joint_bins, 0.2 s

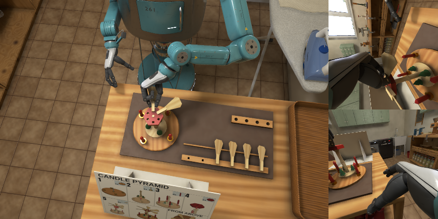R joints -28 0 -3 144 6 -49 52, 367 -168 86, 46 59 -66, 81 -58 4, 96, tips 15 -12 123, 21 106 124, 4 106 125. L joints 68 24 -64 111 35 -64 -21, 546 -4 212, 71 7 -70, -10 99 -1, 2, tips 15 -34 125, 16 -56 126, 6 -45 65. Torso joints 302. Base. Camera 852 85 1034, -33 -5 -94, -7 100 -3

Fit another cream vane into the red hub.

128 128 128 128 128 128 128 255 128 128 128 128 128 128 128 128 128 128 128 128 128 128 128 128 0 128 128 128 128 128 128 128 128 128 128 128 128 128
